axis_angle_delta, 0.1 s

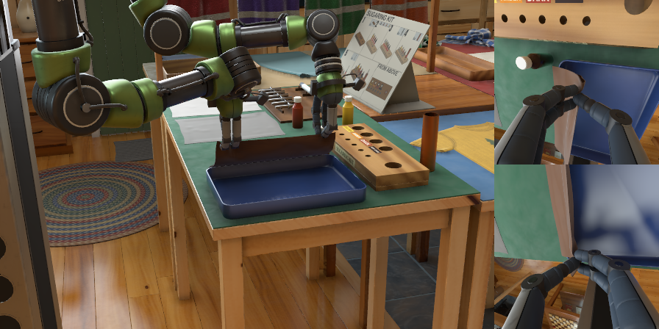R 366 94 914, -3 30 -95, 10 -95 -30, 0, tips 0 -4 142, 12 6 144, -12 7 144. L 595 119 914, -3 19 -98, 11 -97 -19, 0, tips 0 4 142, 12 -6 145, -12 -6 144. Base. Camera 258 -1269 1389, 10 93 -36, 99 -12 -3

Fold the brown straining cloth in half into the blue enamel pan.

right position: 0.2 -1.5 -1.5; rotation: -0.99 0.17 -0.02 0.5; thumb: 0.0 1.9 -1.1; index: 0.0 -1.5 -0.8; middle: 0.0 -1.6 -0.8
left position: 0.3 -1.6 -1.4; rotation: 1.00 0.06 0.00 1.1; thumb: 0.0 -1.8 -1.1; index: 0.0 1.7 -0.9; middle: 0.0 1.6 -0.8
base: 0.0 0.0 0.0
